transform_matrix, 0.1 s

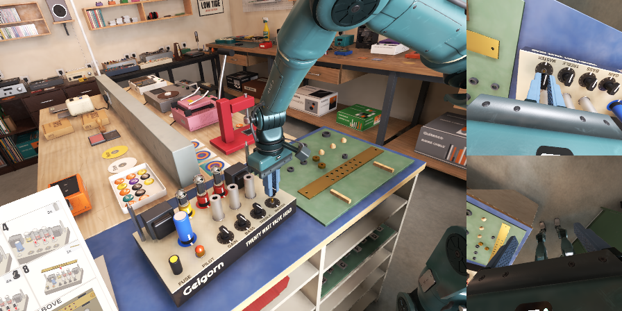R 481 -11 324, 0 0 -100, 0 -100 0, 110. L 54 582 107, 0 0 -100, -79 61 0, 14. Base. Camera -475 520 542, 82 24 -52, 21 -97 -12
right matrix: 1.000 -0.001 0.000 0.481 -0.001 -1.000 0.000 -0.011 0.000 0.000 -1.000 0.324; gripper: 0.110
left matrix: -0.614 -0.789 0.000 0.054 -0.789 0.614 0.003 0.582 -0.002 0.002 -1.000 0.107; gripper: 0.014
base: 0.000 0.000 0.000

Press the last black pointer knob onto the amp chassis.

right matrix: 1.000 -0.001 0.000 0.481 -0.001 -1.000 0.000 -0.010 0.000 0.000 -1.000 0.324
left matrix: -0.614 -0.789 -0.001 0.054 -0.789 0.614 0.003 0.581 -0.002 0.003 -1.000 0.107; gripper: 0.006
